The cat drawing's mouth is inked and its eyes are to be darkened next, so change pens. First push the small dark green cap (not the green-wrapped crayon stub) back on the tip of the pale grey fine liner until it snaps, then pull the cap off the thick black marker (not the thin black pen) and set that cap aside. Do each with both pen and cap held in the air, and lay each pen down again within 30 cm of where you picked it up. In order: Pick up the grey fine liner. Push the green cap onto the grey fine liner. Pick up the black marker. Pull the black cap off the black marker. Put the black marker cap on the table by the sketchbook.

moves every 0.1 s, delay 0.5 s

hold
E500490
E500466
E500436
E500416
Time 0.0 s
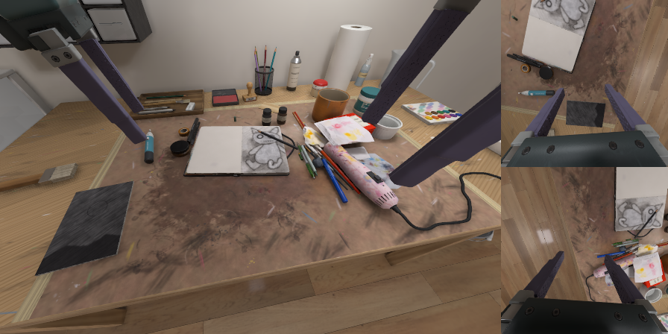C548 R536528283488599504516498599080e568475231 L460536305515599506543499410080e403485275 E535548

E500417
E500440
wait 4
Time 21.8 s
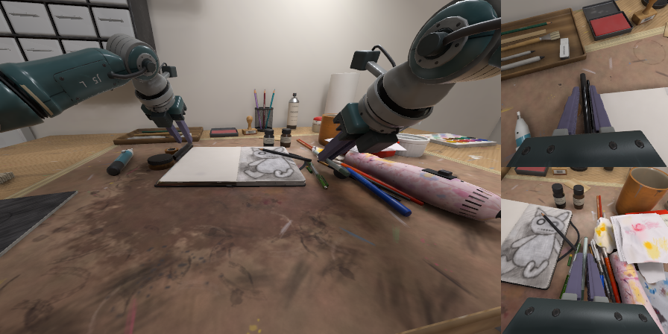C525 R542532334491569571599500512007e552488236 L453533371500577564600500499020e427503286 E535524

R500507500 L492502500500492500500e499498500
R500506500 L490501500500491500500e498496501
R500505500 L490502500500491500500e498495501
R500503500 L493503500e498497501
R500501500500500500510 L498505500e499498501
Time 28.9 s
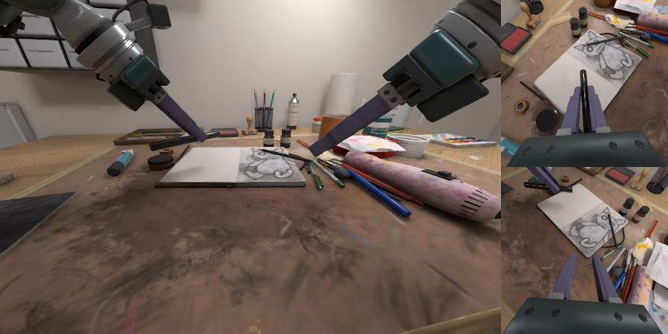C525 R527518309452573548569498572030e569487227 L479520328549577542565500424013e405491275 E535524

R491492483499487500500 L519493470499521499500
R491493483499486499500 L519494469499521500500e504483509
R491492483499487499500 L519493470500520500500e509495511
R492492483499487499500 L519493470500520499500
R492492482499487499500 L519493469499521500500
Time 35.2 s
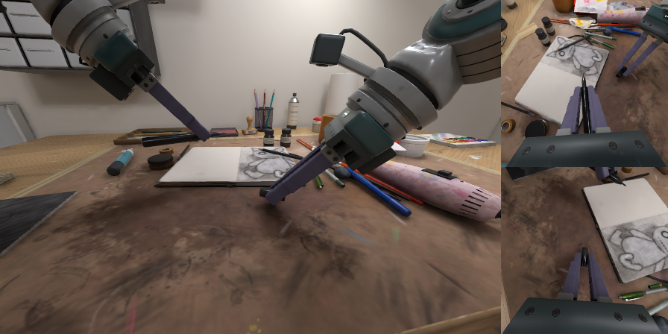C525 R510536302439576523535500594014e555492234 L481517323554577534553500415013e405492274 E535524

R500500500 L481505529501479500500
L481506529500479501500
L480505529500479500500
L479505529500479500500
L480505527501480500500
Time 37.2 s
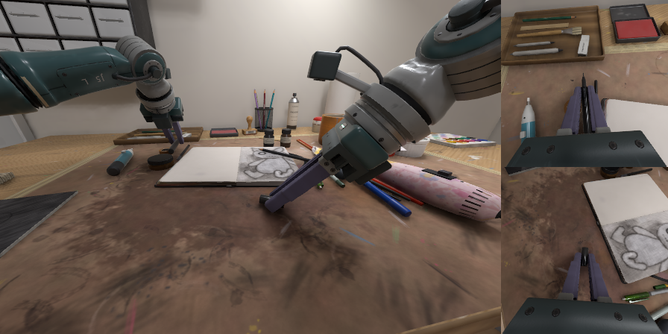C525 R510538302440576523535500594014e555492234 L447536371486577563598500522013e425499288 E535524

R500500500500500500508 L500500500500500500507
hold
hold
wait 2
R500498500 L500498500
R500490500 L500490500
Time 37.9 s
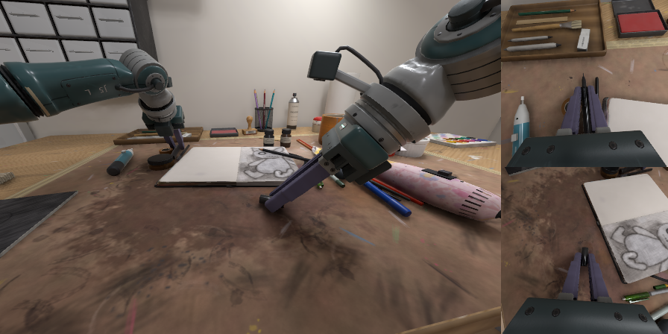C525 R510538302440576523535500594015e555492234 L447538371486577563598500522015e425500287 E535524

R501480500 L501480499
R505472498 L502472495
R510469496 L503469489
R516467494 L503467483
R518468493 L504468481
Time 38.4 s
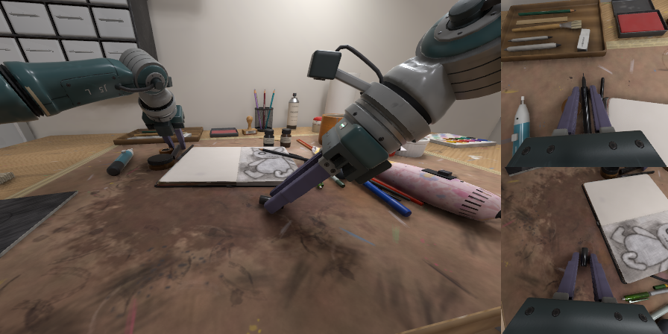C525 R510536302440576523535500594022e555492234 L447536371486577563598500522020e425500287 E535524

R513479495 L502479487
R506491498 L501492494
hold
L500500500
R499501500
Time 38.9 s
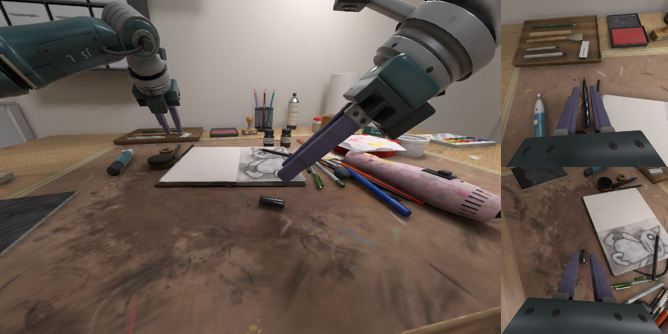C525 R515521300440577523535500594022e561485233 L448521365486576563598500522020e422495288 E535524

hold
hold
hold
hold
hold
hold
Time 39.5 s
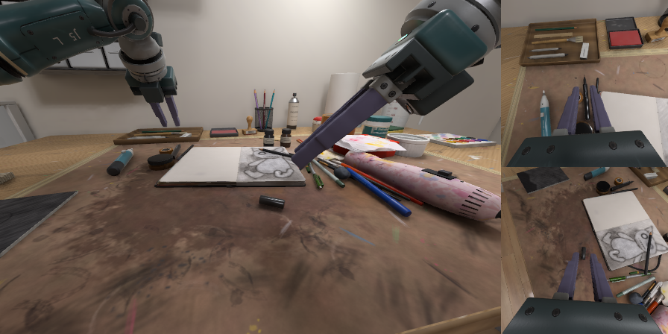C525 R517519300440576523535500594022e562484232 L449519363486577563598500522020e422494288 E535524

hold
hold
hold
hold
hold
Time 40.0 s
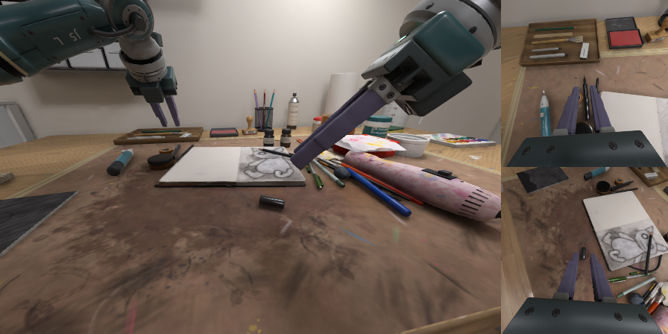C525 R517519300440576523535500594022e562484232 L449519363486577563598500522020e422494288 E535524

hold
hold
hold
hold
hold
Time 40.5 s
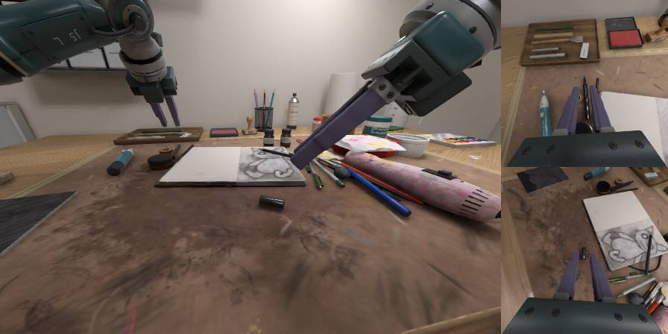C525 R517519300440576523535500594022e562484232 L449519363486577563598500522020e422494288 E535524

done
